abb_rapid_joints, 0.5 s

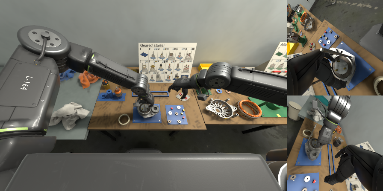R joints 89 72 -96 133 79 -49 9, 407 -168 216, 0 0 -100, 58 82 0, 41, tips 13 3 104, 13 76 105, 5 36 62, -8 34 55, -17 33 50. L joints 102 14 -124 111 82 -44 5, 397 -4 115, 12 39 -91, 0 92 39, 42, tips 12 -2 105, 13 -77 105, 5 -37 62, -8 -34 56, -18 -33 49. Torso joints 747. Base. Head 0 56. Camera 125 -1 625, 56 0 -83, 0 -100 0
T_ROB_R: MoveAbsJ [88.8,71.8,-95.9,132.7,79.5,-48.5,8.6], vmax, fine, tool0;
T_ROB_R: g_MoveTo 40.8;
T_ROB_R: Set_thumb [12.7,2.6,104.4];
T_ROB_R: Set_index [12.8,75.6,105.3];
T_ROB_R: Set_middle [5.0,36.5,62.3];
T_ROB_R: Set_ring [-8.0,34.2,55.4];
T_ROB_R: Set_little [-17.5,32.6,50.0];
T_ROB_L: MoveAbsJ [101.8,14.3,-123.7,110.8,81.6,-44.0,4.9], vmax, fine, tool0;
T_ROB_L: g_MoveTo 42.5;
T_ROB_L: Set_thumb [12.3,-1.7,104.8];
T_ROB_L: Set_index [12.7,-77.1,105.3];
T_ROB_L: Set_middle [5.5,-36.5,62.4];
T_ROB_L: Set_ring [-8.0,-34.0,55.5];
T_ROB_L: Set_little [-18.1,-32.6,49.5];
Set_torso [747.4];
Set_base [0.0,0.0,0.0];
Set_head [0.0,56.1];

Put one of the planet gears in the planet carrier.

T_ROB_R: g_MoveTo 40.9;
T_ROB_R: Set_thumb [12.6,2.5,104.2];
T_ROB_R: Set_index [12.8,75.8,105.3];
T_ROB_R: Set_middle [5.0,36.5,62.4];
T_ROB_R: Set_little [-17.2,32.5,50.0];
T_ROB_L: MoveAbsJ [101.6,13.8,-123.5,110.6,81.5,-44.1,5.2], vmax, fine, tool0;
T_ROB_L: g_MoveTo 42.1;
T_ROB_L: Set_thumb [12.3,-1.9,104.9];
T_ROB_L: Set_index [12.5,-77.4,104.9];
T_ROB_L: Set_middle [5.5,-36.6,61.9];
T_ROB_L: Set_ring [-8.0,-34.1,54.9];
T_ROB_L: Set_little [-17.9,-32.6,49.5];
Set_base [0.0,-0.1,0.0];
Set_head [0.1,55.9];
